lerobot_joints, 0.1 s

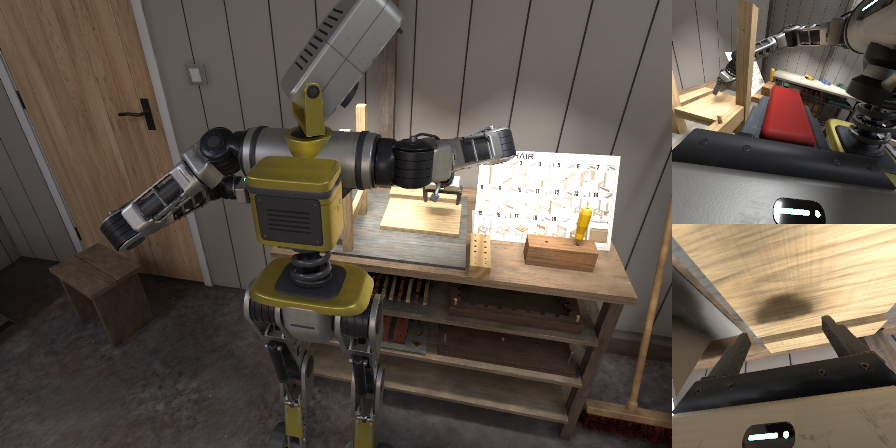R joints 81 42 -115 76 -116 38 -126, 590 -286 846, 47 -1 -88, 2 100 0, 100. L joints -51 43 23 137 -43 63 -93, 208 150 1057, 16 -99 3, -99 -16 0, 42. Torso joints 470. Base. Camera -821 -299 1620, 81 24 -53, 25 -97 -4
{"right_j1.pos": 81.3, "right_j2.pos": 42.1, "right_j3.pos": -115.0, "right_j4.pos": 75.8, "right_j5.pos": -115.7, "right_j6.pos": 38.3, "right_j7.pos": -125.7, "right_grip.pos": 91, "left_j1.pos": -50.7, "left_j2.pos": 43.2, "left_j3.pos": 22.5, "left_j4.pos": 137.2, "left_j5.pos": -42.9, "left_j6.pos": 62.7, "left_j7.pos": -93.2, "left_grip.pos": 38, "t1.pos": 470.4, "forward.pos": 0.0, "left.pos": 0.0, "turn_left.pos": 0.0}

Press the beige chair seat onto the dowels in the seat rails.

{"right_j1.pos": 77.6, "right_j2.pos": 33.9, "right_j3.pos": -113.0, "right_j4.pos": 66.0, "right_j5.pos": -124.6, "right_j6.pos": 33.7, "right_j7.pos": -118.5, "right_grip.pos": 91, "left_j1.pos": -50.7, "left_j2.pos": 43.1, "left_j3.pos": 22.5, "left_j4.pos": 137.2, "left_j5.pos": -42.8, "left_j6.pos": 62.8, "left_j7.pos": -93.3, "left_grip.pos": 29, "t1.pos": 470.5, "forward.pos": -0.2, "left.pos": 0.0, "turn_left.pos": 0.0}
